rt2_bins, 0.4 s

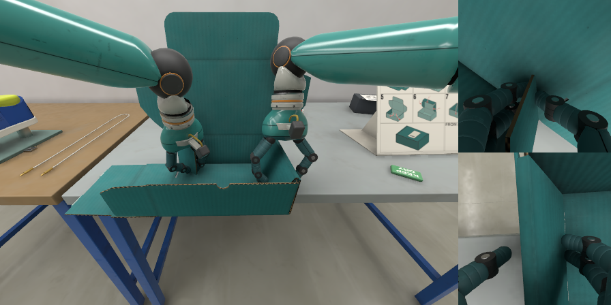R 489 -114 815, -27 0 -96, -1 100 0, 57, tips 0 -35 139, 12 37 140, -12 43 147. L 548 101 799, 27 3 -96, -62 77 -15, 0, tips 0 7 143, 12 -8 144, -12 -6 145. Base. Head 0 32. Camera 196 0 1060, 85 0 -52, 0 -100 0

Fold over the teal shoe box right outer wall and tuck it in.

0 129 142 128 128 128 128 143 128 128 128 128 128 128 128 128 128 128 128 128 128 128 128 254 128 128 128 128 128 128 128 128 128 128 128 128 128 128
